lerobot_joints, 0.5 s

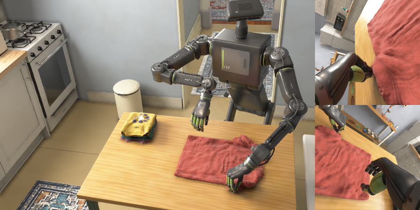R joints 79 26 -92 121 41 -92 94, 431 -30 142, 0 0 -100, 100 1 0, 40, tips 15 19 124, 21 74 125, 4 75 125, -12 75 122, -28 77 109. L joints 61 34 -70 53 98 -41 -70, 660 237 27, 32 8 -94, -43 90 -7, 0, tips 14 -40 125, 25 -48 125, 5 -49 126, -13 -47 122, -27 -49 109. Torso joints 441. Base. Camera 1804 674 1352, -67 -48 -56, -53 84 -9
{"right_j1.pos": 79.4, "right_j2.pos": 26.2, "right_j3.pos": -91.8, "right_j4.pos": 120.9, "right_j5.pos": 41.4, "right_j6.pos": -91.9, "right_j7.pos": 93.7, "right_grip.pos": 42, "right_thumb_x.pos": 14.9, "right_thumb_y.pos": 19.4, "right_thumb_z.pos": 124.2, "right_index_x.pos": 21.0, "right_index_y.pos": 74.4, "right_index_z.pos": 125.4, "right_middle_x.pos": 4.0, "right_middle_y.pos": 74.6, "right_middle_z.pos": 125.2, "right_ring_x.pos": -12.3, "right_ring_y.pos": 75.0, "right_ring_z.pos": 122.0, "right_little_x.pos": -27.7, "right_little_y.pos": 76.9, "right_little_z.pos": 108.8, "left_j1.pos": 61.5, "left_j2.pos": 34.3, "left_j3.pos": -69.6, "left_j4.pos": 52.7, "left_j5.pos": 97.8, "left_j6.pos": -40.9, "left_j7.pos": -69.7, "left_grip.pos": 0, "left_thumb_x.pos": 14.4, "left_thumb_y.pos": -39.8, "left_thumb_z.pos": 125.4, "left_index_x.pos": 25.1, "left_index_y.pos": -48.0, "left_index_z.pos": 124.9, "left_middle_x.pos": 4.9, "left_middle_y.pos": -48.6, "left_middle_z.pos": 126.1, "left_ring_x.pos": -12.9, "left_ring_y.pos": -46.8, "left_ring_z.pos": 122.1, "left_little_x.pos": -27.1, "left_little_y.pos": -48.8, "left_little_z.pos": 108.7, "t1.pos": 441.0, "forward.pos": 0.0, "left.pos": 0.0, "turn_left.pos": 0.0}

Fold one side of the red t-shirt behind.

{"right_j1.pos": 79.4, "right_j2.pos": 26.2, "right_j3.pos": -91.8, "right_j4.pos": 121.0, "right_j5.pos": 41.4, "right_j6.pos": -92.0, "right_j7.pos": 93.7, "right_grip.pos": 42, "right_thumb_x.pos": 15.1, "right_thumb_y.pos": 19.1, "right_thumb_z.pos": 124.2, "right_index_x.pos": 21.0, "right_index_y.pos": 74.4, "right_index_z.pos": 125.4, "right_middle_x.pos": 4.0, "right_middle_y.pos": 74.7, "right_middle_z.pos": 125.1, "right_ring_x.pos": -12.3, "right_ring_y.pos": 75.0, "right_ring_z.pos": 122.0, "right_little_x.pos": -27.7, "right_little_y.pos": 77.1, "right_little_z.pos": 108.8, "left_j1.pos": 61.7, "left_j2.pos": 31.2, "left_j3.pos": -66.6, "left_j4.pos": 45.2, "left_j5.pos": 99.5, "left_j6.pos": -40.7, "left_j7.pos": -79.0, "left_grip.pos": 1, "left_thumb_x.pos": 19.0, "left_thumb_y.pos": -71.9, "left_thumb_z.pos": 109.9, "left_index_x.pos": 19.0, "left_index_y.pos": -35.5, "left_index_z.pos": 118.6, "left_middle_x.pos": 4.8, "left_middle_y.pos": -39.1, "left_middle_z.pos": 120.9, "left_ring_x.pos": -12.8, "left_ring_y.pos": -47.6, "left_ring_z.pos": 122.0, "left_little_x.pos": -27.0, "left_little_y.pos": -48.8, "left_little_z.pos": 108.8, "t1.pos": 441.0, "forward.pos": 0.0, "left.pos": 0.2, "turn_left.pos": 0.0}
